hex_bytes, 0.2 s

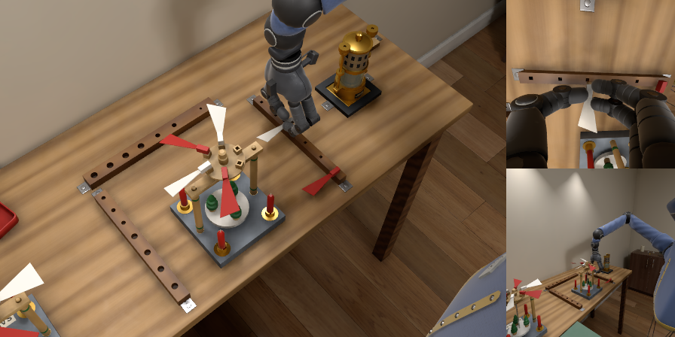R 79 1065 819, 8 100 -6, 64 -9 -77, 3, tips 0 -15 159, 15 10 161, -15 11 160. Base. Camera 1972, 0 84 55, 100 0 0

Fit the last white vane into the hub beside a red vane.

8047FC7EB800800800FF180080E7F58007F47F38007F27F3800800800
